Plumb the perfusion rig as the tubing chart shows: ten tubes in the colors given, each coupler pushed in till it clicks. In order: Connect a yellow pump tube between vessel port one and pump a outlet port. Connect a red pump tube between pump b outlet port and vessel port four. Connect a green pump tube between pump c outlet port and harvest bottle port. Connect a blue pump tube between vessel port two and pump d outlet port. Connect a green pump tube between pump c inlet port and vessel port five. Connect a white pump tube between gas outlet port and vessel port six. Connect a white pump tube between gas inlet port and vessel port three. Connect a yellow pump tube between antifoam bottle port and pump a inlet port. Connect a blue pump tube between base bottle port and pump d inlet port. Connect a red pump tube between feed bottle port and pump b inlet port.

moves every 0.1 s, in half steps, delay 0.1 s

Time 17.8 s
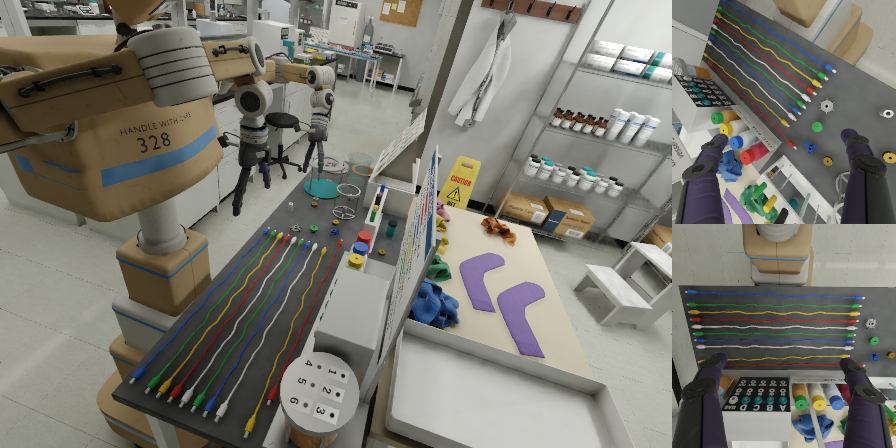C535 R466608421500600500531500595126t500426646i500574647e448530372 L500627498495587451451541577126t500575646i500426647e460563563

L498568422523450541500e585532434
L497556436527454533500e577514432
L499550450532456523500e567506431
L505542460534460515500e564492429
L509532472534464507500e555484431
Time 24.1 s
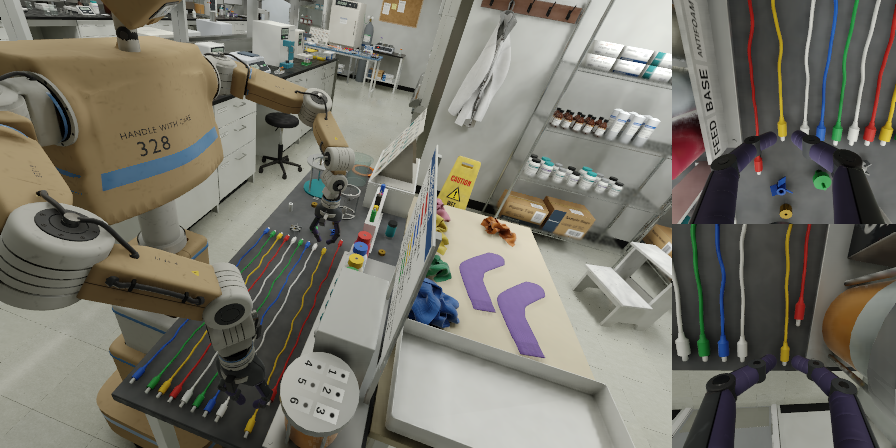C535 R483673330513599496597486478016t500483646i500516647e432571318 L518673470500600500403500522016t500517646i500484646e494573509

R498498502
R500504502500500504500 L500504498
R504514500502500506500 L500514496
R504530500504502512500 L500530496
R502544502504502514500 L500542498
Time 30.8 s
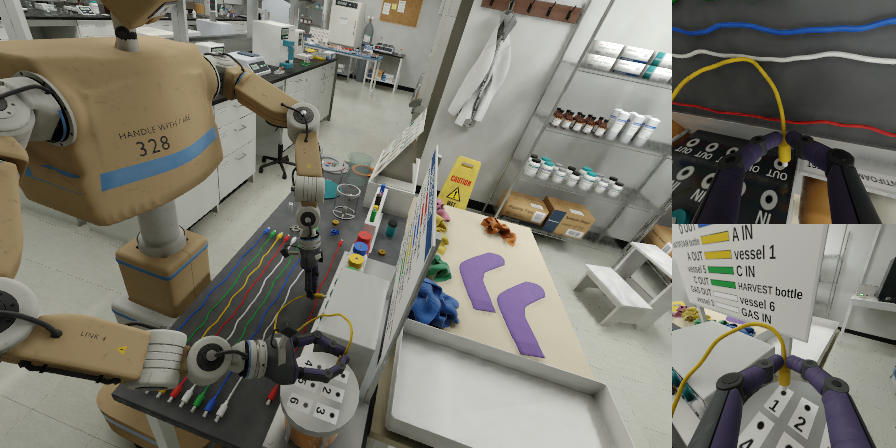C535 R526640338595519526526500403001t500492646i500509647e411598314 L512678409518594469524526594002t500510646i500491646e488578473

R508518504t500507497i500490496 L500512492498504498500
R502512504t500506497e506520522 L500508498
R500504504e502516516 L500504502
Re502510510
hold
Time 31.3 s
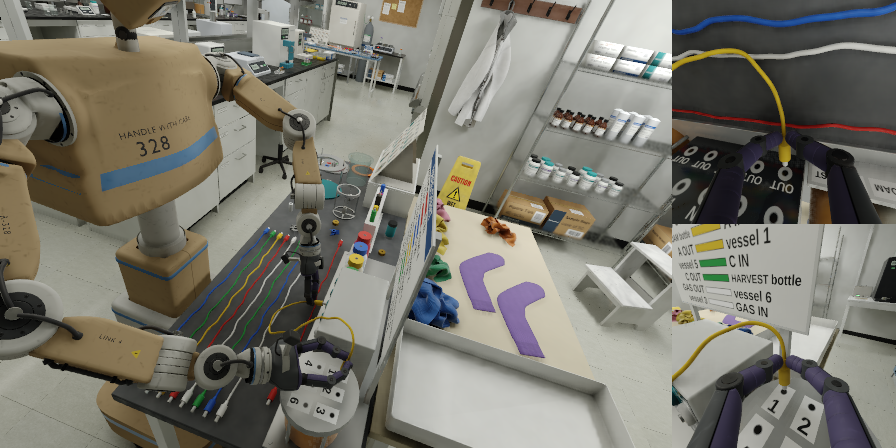C535 R527643339595517525525501403002t500491646i500509647e411602318 L512681408518593468526526593002t500510646i500491646e486580472

hold
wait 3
R502496504
hold
hold
hold
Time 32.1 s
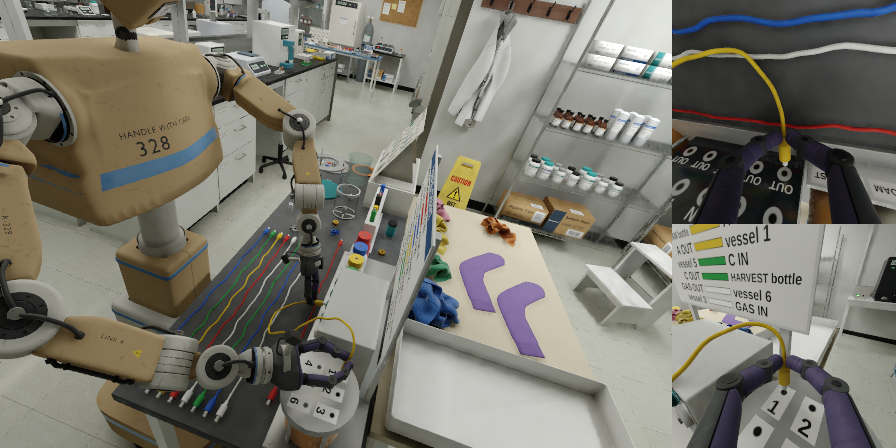C535 R528643339595517525525501403002t500491646i500509647e412602318 L512681408518593468526526593002t500510646i500491646e486580472

L498496504
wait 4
R496500504 L510492500
R496506504 L518490496
R498508504 L518492494
R502504504 L510498498
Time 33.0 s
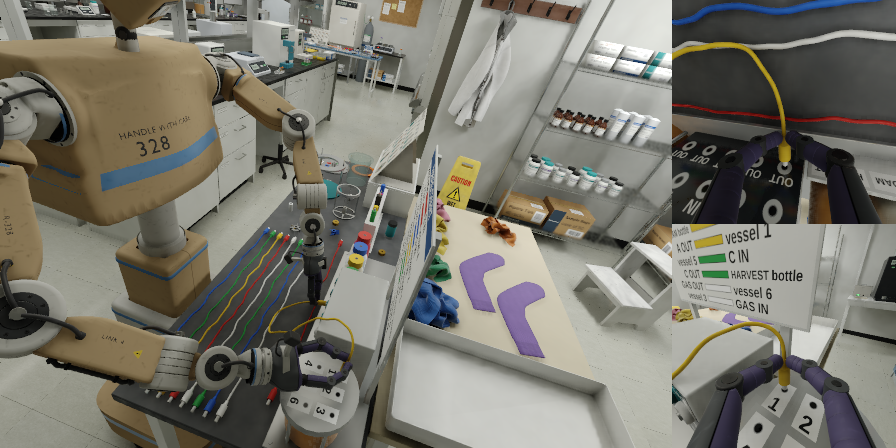C535 R528645339595517525525501403002t500491646i500509647e412603319 L516680407518593468526526593002t500510646i500491646e485580470

R504504502 L506502500
R504504504 L504502500
R502502504 L504500500
R500502504 L504498500
R496502500 L504492502
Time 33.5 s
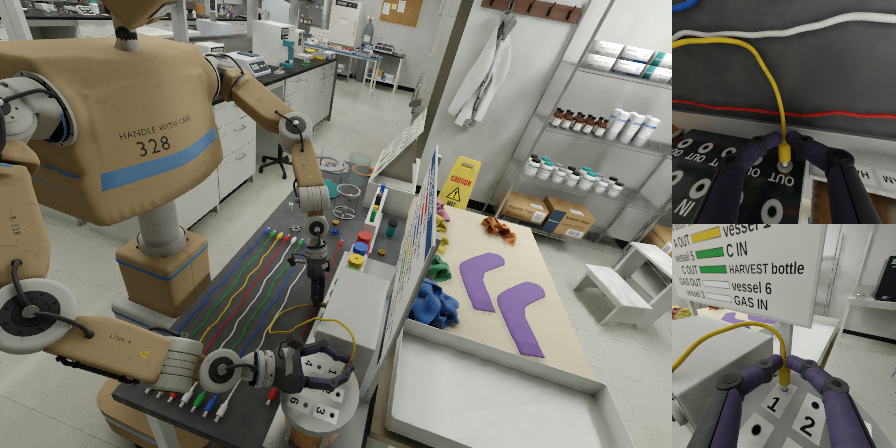C535 R529647339595517525525501403002t500491646i500509647e413604321 L517681406518593469526526593002t500510646i500491646e484582468

R490500498t500508497i500489495 L502486504
R488500498t500509496i500487494 L504482506
R488502498t500507497i500490496 L504482506
L504486506
Li500508497
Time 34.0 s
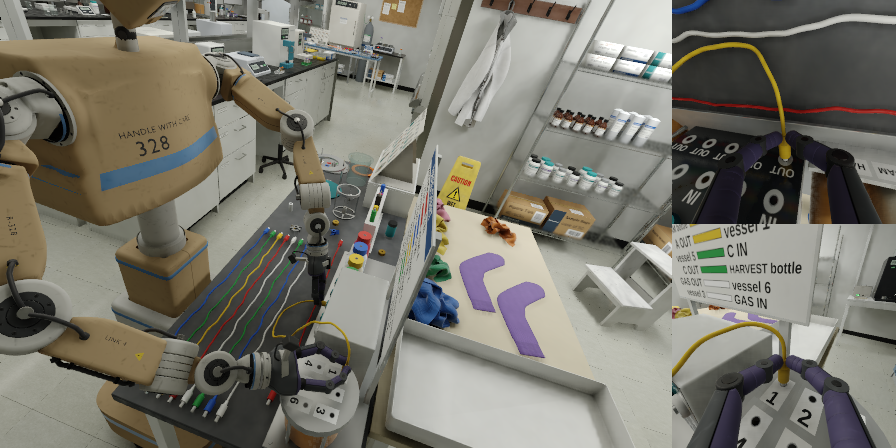C535 R527647338595517525525500403002t500491646i500509647e412604320 L517678407518593468526526593002t500510646i500491646e485580469

hold
R496500504 Li500507497
Rt500508497i500489495
Rt500509496i500487494
hold
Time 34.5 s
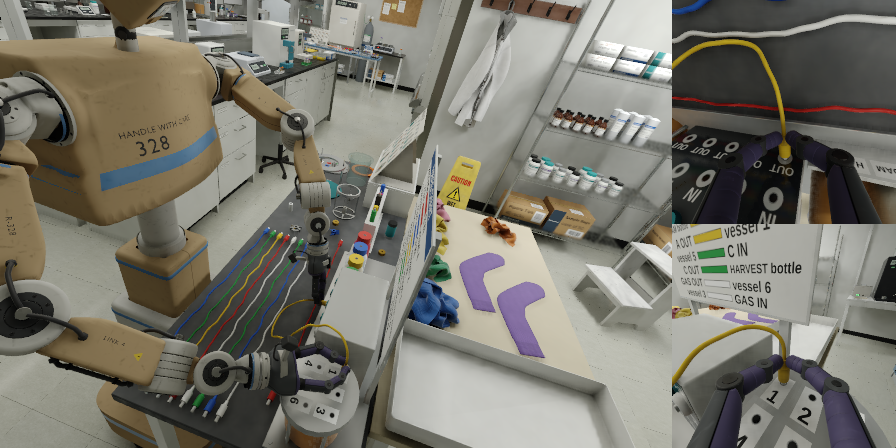C535 R527647338595517525525501403001t500491646i500509647e412604320 L517678407517593469526526593002t500510646i500491646e485580469

R498502502t500511495i500485493 L504496502
R498506502t500509496i500487494 L508496502
R498512504t500507497i500491496 L512496500
R498518504 L516494500
R498524502 L522494498
R498528500 L526496499
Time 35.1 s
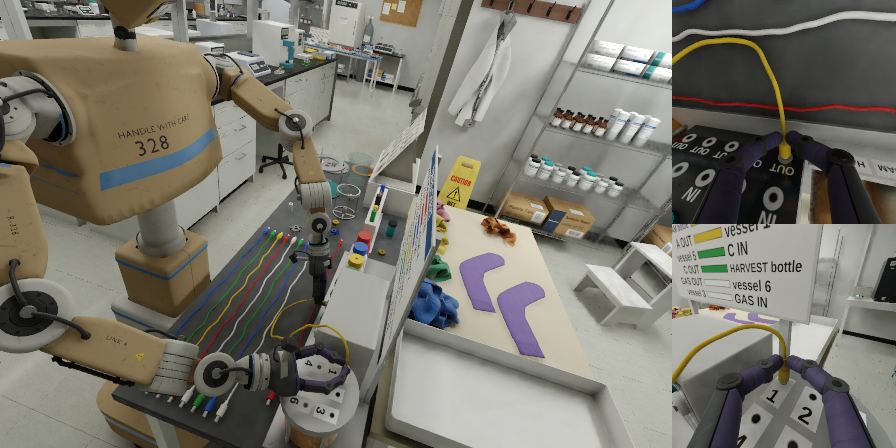C535 R527648338596516525525500403001t500491646i500510647e413605322 L518678407517593469526526593002t500510646i500491646e484580468

R498532502 L530494499
R498536500 L534492497500498496500
R498538500 L536494497
R500534500 L528496497
R496532500
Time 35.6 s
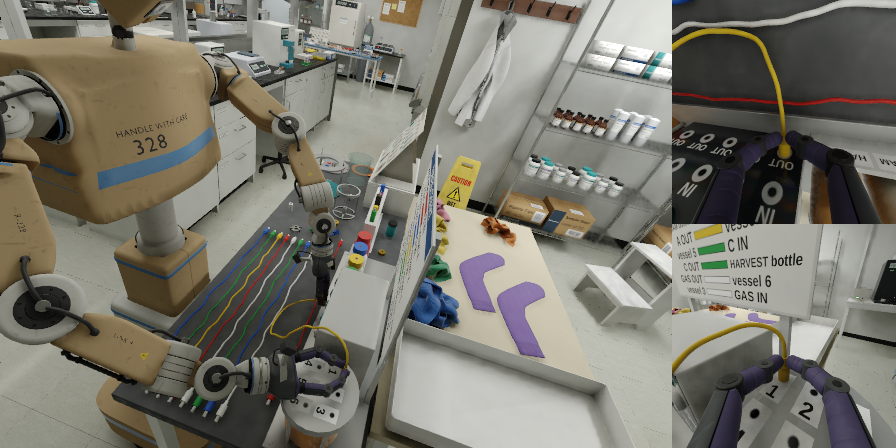C535 R527650338596514525525500403001t500491646i500509647e414607325 L520678406516594469526526593002t500509645i500491646e482582465

R498522500 L520496500t500494498i500509497
R498510502 L510496502t500493497i500510496
R496502502 L504496502i500512495
R496496502 L498496504
R496494502 L498496504t500496499i500507498
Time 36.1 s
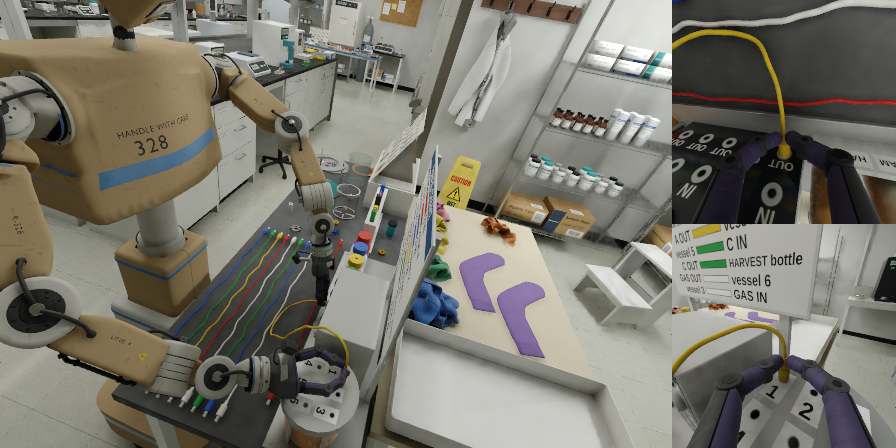C535 R527649338595517525525501403001t500491646i500509647e413606322 L520679406517593469526526593001t500509645i500491646e484581467

hold
hold
hold
hold
L498496504
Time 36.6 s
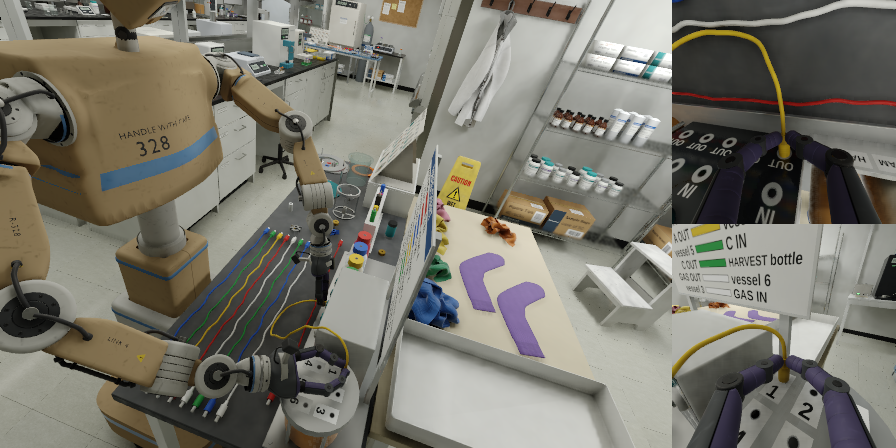C535 R527649338595518525525501403001t500492646i500510647e412605321 L520678406518593469526526593002t500509646i500491646e484580468

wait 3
Rt500506498 Lt500495498i500508497
R498494504t500504498i500493497 L498498504t500497499i500505498
R498492504t500498499i500500499 L496498504t500502499i500499499
Rt500493500i500506500 Lt500507500i500494500
R494492502t500492500i500507500 L496494506t500507500i500493500
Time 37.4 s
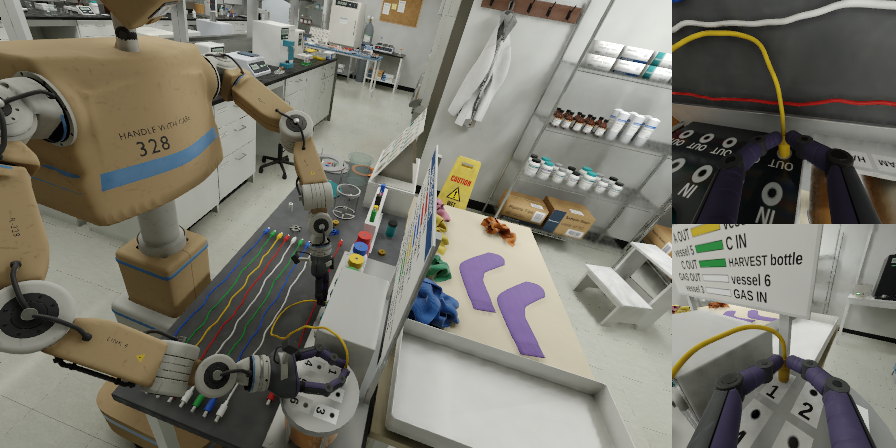C535 R527649338595518525525501403003t500490645i500510646e412605321 L520678406518593469526526593004t500511645i500490646e484580468

R486492500 L494488510i500494501
R470486495494498502500 L494472520500496502500
R454476495488494508500i500501500 L495458536500488504500
R438462493476488515500 L499448560500470506500
R430452497465480523500 L502448582502454510500
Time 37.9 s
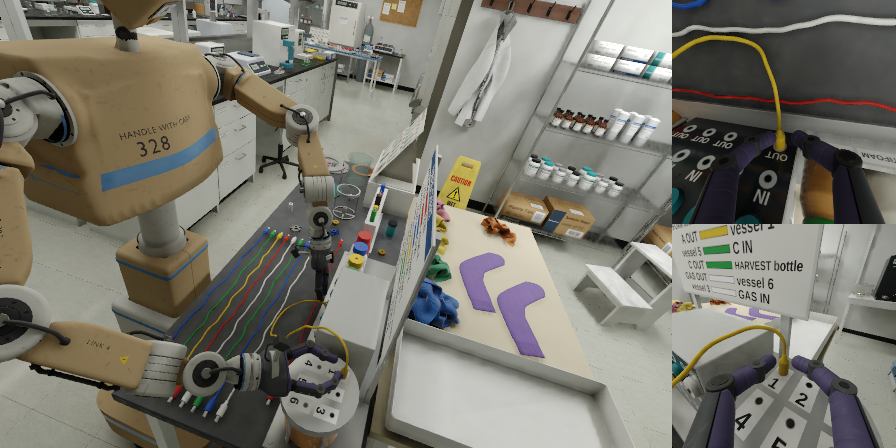C535 R518645337593525526529493405017t500483646i500516647e403599311 L519671413519594471515527595017t500517646i500483647e490574478

R426440502457476529500 L510452598502444514500
R426438510453474533500 L516460608502440516500e521472570
R423454524451474535500 L520470614502438516500
R427482534451474535500e508436482 L520480614504438516500
R443522535451474533500e538464501 L522484612504438516500
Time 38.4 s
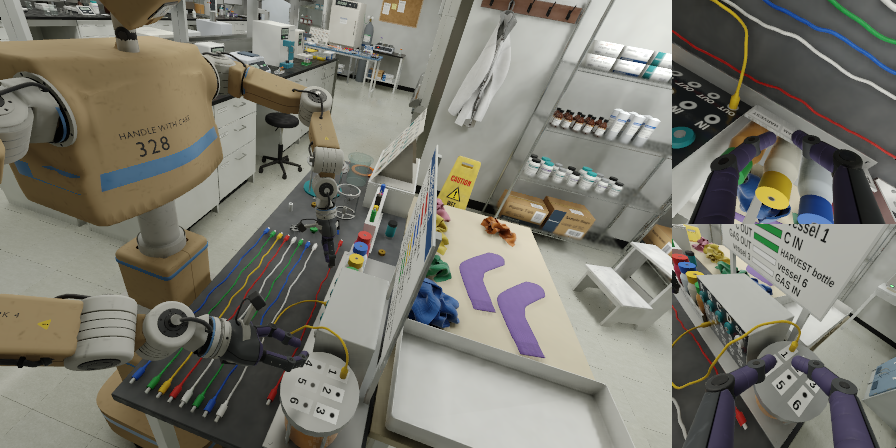C535 R500635339578557528550470419017t500483646i500516647e396577298 L523662438520596481467525591017t500517646i500483647e495567499

R461558533451474533500e568486517 L522488614504438516500
R477580530453474533500 L522496610502440514500
R485582524453476533500 L524500609502442514500
R490582520455478533500 L522508604504444514500
R492574514459480529500 L518516594504448512500
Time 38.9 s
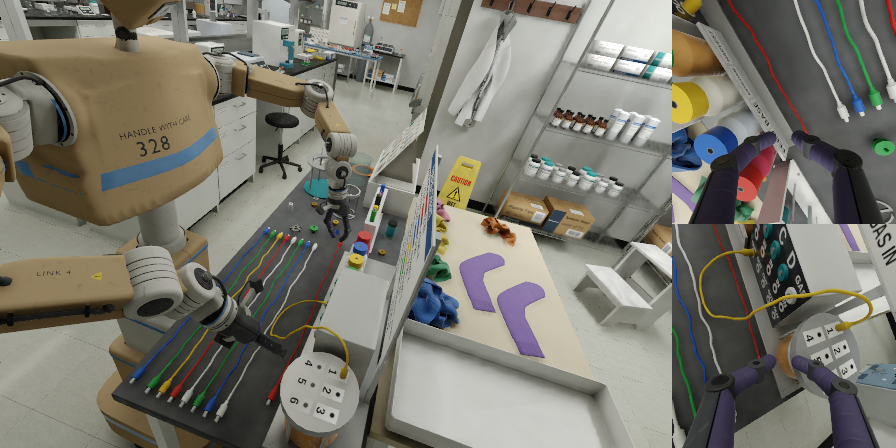C535 R492653346552585512576460449017t500483646i500516647e416577306 L529661467514599493421515560017t500517646i500483647e494567514

R494566510463482525500 L516522580502456510500
R496556508470484519500 L511528562502462508500
R496548506476488515500 L507532544502472506500
R496538504484494512500 L503532526502482504500
R496530502492496506500e523508529 L502526512
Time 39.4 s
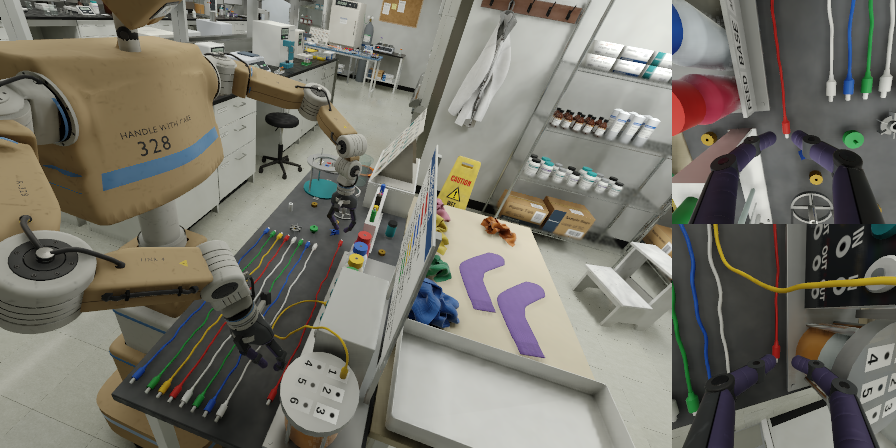C535 R491669348535593493589465472017t500483646i500516647e430582319 L533669484507600498405507529017t500517646i500483647e492573517

R496520500496498502500 L498518504500496500500
R498510498 L496510502
R498504500
R498500500 L498498500
hold
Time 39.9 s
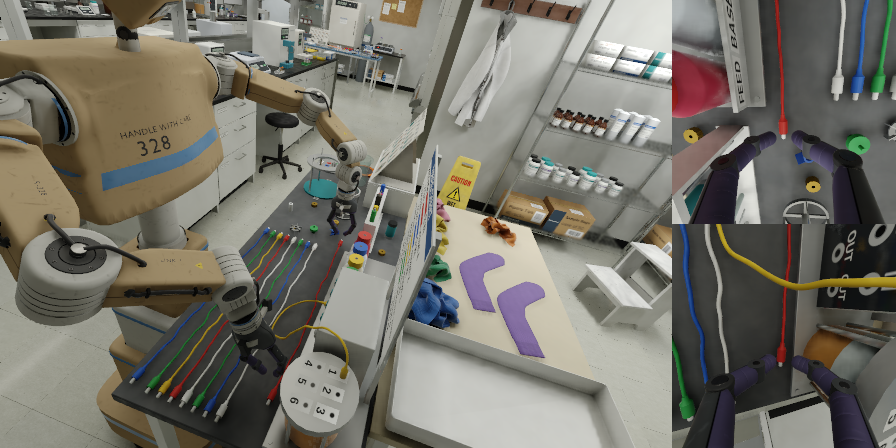C535 R491673348533594491590466474017t500483646i500516647e431583321 L533673486506600498404506526017t500517646i500483647e492575516

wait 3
L496498498
R496498498 L496496496
hold
L496496498
hold
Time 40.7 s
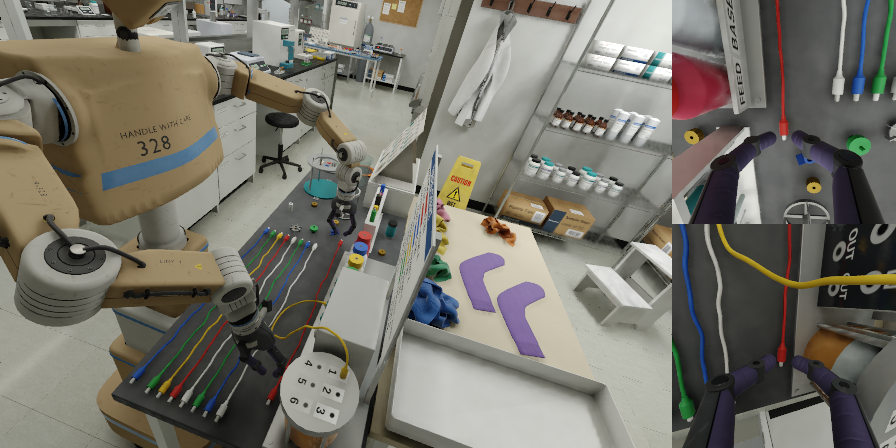C535 R491674347533594491590466474017t500483646i500516647e431583321 L533673485506600498404506526017t500517646i500483647e492575516

R498498500
hold
R500500500 L496502498
R502504500502502502500 L496508496502500502500
R500518500504504506500 L498520494502500506500
R496528502504504508500 L500532494502500508500
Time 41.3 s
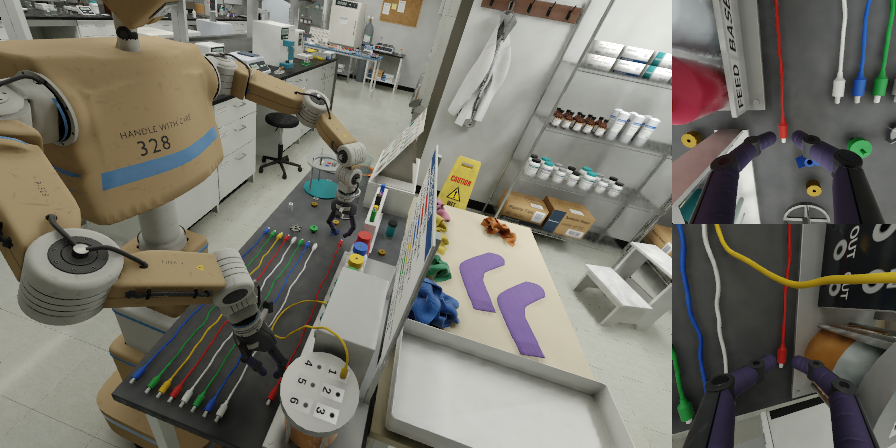C535 R491676347531595492590468472017t500483646i500516647e432584322 L533676484504600499404504526017t500517646i500483647e493576512

R498534502504504508500 L500538494502500506500
R502536500504504506500 L500536496502500504500
R512530496 L498526500
R520522492 L498520500
R516512496 L496516500
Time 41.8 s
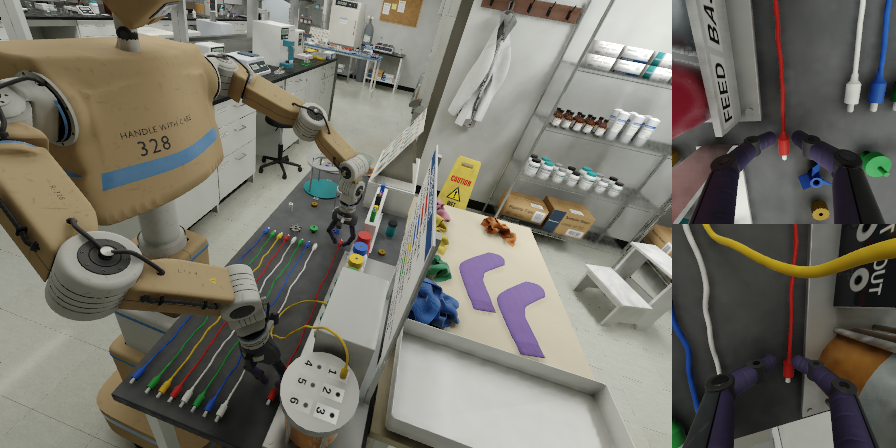C535 R494685347526596493591473469017t500483646i500516647e434588329 L534685483500600500404500527017t500517646i500483647e491584501

R502508500500500500500 L496512500
R494504500502500506500 L494508500
R488502502504500514500
R486502502504500518500t500499501 L494500500
R486500504504500518500
